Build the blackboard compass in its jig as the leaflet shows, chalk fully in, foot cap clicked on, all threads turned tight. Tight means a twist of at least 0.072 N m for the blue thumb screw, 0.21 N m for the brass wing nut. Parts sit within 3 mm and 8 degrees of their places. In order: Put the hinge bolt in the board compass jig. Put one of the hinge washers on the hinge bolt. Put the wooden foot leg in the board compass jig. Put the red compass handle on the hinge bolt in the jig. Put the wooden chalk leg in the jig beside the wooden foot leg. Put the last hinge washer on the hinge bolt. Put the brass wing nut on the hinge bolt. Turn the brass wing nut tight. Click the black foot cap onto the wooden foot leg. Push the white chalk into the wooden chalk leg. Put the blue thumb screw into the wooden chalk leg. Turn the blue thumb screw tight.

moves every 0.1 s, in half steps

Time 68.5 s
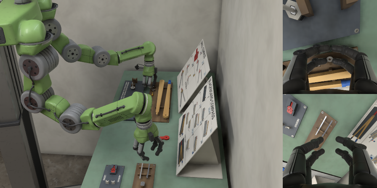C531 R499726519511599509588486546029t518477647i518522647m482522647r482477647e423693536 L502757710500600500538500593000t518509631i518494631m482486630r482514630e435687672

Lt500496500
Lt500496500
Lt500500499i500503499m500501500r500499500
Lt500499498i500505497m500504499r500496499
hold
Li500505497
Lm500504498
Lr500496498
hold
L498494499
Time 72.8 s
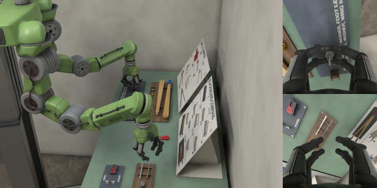C531 R499726519511599509588486546029t518477647i518522647m482522647r482477647e424693536 L475751699500600501407499537000t518509630i518496630m482487631r482514631e409694659

L498518499
L498512499
hold
hold
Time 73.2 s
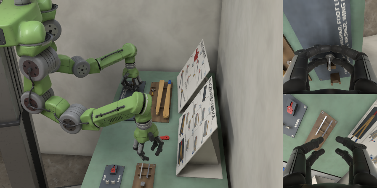C531 R499726519511599509588486546029t518477647i518522647m482522647r482477647e424693536 L475754699500600501407500537000t518509630i518496630m482487631r482514631e409695659

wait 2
Lt500502500i500498500m500502499r500498499
Lt500509501i500489500m500496499r500503499
Lt500513501i500483501m500492500r500507500
Lt500512501i500484501m500492500r500508500
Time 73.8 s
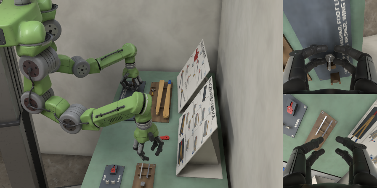C531 R499726519511599509588486546029t518477647i518522647m482522647r482477647e424693536 L475754699500600501407500537018t518518631i518484631m482482630r482517630e409695659

hold
Lt500502500i500496500
hold
Lt500499500
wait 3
L498496499
